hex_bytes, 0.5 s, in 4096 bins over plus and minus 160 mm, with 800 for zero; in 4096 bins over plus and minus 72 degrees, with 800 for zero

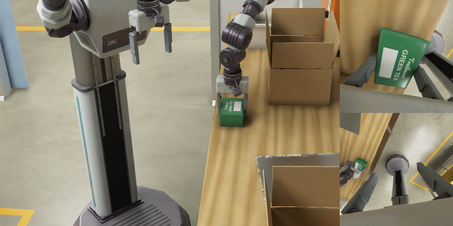R -91 685 1480, 0 100 0, -80 0 -60, 104. L 165 1048 1726, 0 100 0, -99 0 15, 79. Camera 1923, -3 52 86, 100 6 0

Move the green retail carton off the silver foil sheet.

7FA7FE7FE80080080000081D80E812800800800400
